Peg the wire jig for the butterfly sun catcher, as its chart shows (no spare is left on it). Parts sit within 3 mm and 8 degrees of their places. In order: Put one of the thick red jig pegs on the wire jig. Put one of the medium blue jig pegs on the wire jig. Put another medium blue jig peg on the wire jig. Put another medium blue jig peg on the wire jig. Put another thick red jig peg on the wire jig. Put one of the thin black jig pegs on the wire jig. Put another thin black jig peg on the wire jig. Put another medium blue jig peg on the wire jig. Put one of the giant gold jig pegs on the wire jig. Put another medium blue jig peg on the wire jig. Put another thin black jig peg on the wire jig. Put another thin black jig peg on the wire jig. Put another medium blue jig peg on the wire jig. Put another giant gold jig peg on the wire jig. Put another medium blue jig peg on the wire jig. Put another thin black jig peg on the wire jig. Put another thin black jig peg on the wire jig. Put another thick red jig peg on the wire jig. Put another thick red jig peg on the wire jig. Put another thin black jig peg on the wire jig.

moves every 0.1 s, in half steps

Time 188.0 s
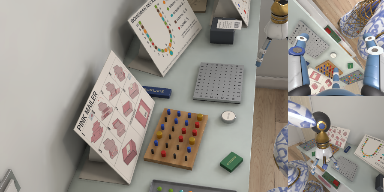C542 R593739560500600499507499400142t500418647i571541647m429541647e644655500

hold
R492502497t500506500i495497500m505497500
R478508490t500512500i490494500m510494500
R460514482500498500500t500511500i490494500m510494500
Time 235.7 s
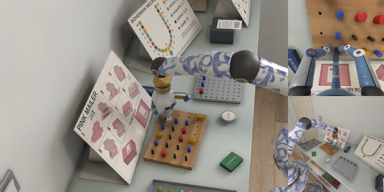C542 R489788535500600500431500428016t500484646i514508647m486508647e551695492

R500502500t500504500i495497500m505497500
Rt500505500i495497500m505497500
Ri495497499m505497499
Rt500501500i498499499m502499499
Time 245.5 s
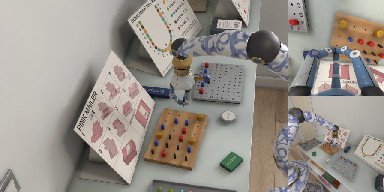C542 R508775544500600499441499420004t500489646i507504646m491505646e563679492

R552500588501508499500
R552498588501508499500
R549498588501508499500
R550500589500508500500
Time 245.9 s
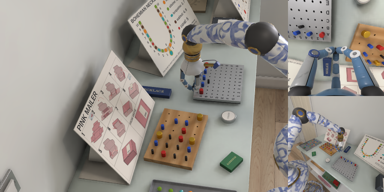C542 R519774564500600500436500423004t500489646i507504646m491505646e565678503

R552500588500508500500e499510547
R550500586501508499500e500514545
R549500585501506499500e503516551
R550502586500504500500e505516554
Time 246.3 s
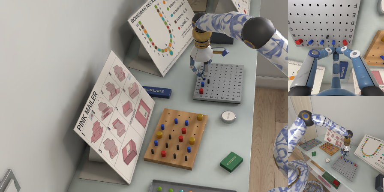C542 R531775583500600499432500427004t500489646i507504646m491505646e565681514

R547508579501504501500e504518553
R540518569
R528528550i488492492m512492492
R518536532501500499500
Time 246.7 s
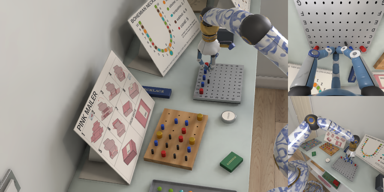C542 R538780596500600499431499428004t500489646i507504646m491505646e566686525

R509536516
R503530506
R500520500
R499512499
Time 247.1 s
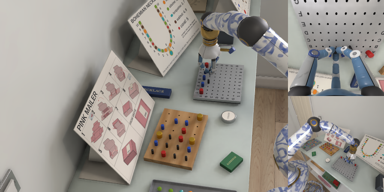C542 R539786598500600500431500428004t500489646i507504646m491504646e565689528

hold
hold
hold
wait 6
R500502497
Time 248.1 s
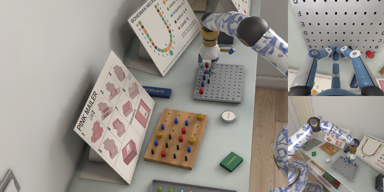C542 R539786598500600500431500428004t500489646i507504646m491504646e564689528

R500506497
R500510500
R500512500
R500510500i489492493
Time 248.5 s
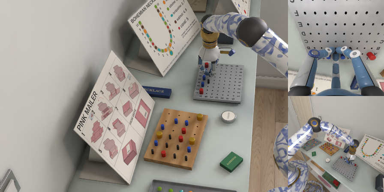C542 R539788597500600500431500428004t500489646i507504646m491504646e564690528

R500510500
R500508500
hold
hold
Rt500505498i494496497m506496497
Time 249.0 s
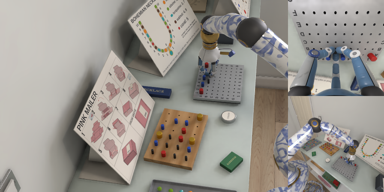C542 R539789597500600500431500428004t500489646i508504646m491504646e564690528

R500500500t500501500i499500500m501500500
Rt500499500i501500500m499500500
Rt500498500i501501500m499501500
Rt500498499i502501499m498501499
R500498500t500497499i502501499m498501499
R500490500t500492500i509505500m492505500
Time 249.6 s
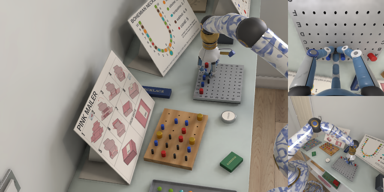C542 R539789597500600500431500428010t500486646i510506646m489506646e564690528

R500482500t500491501i510506501m491505501
R501468499m492505501
R497456494i505503500
R484456474e500480470
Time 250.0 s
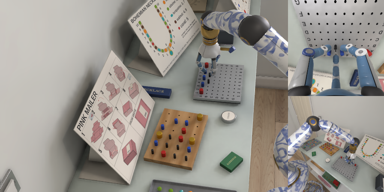C542 R539782597500600500431500428029t500477647i519511647m480511647e566687527

R467464449
R456478430
R451490421
R448498415
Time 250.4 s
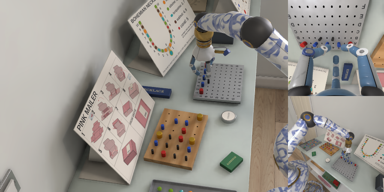C542 R530777583500600500431501428031t500477647i520512646m480512647e564682516

R447500413499500501500
R448500415e490494447
R449500416e489498446
R448500415
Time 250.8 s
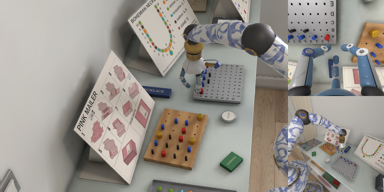C542 R518777564500600500431500428031t500477647i520512646m480512647e563680503

R449500416
R448500418
R447500416
R449504419
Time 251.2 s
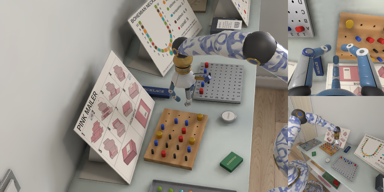C542 R507777545500600500431500428031t500477647i520512646m480512647e561681494

R457510428
R466518444e487516471
R475524460e487518477
R487524479
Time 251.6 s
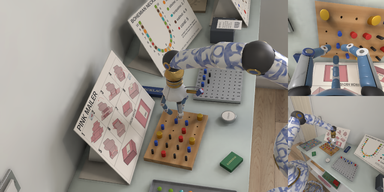C542 R500781532501600500431501428031t500477647i520512646m480512647e559684487

R497518494
R501510501
hold
hold
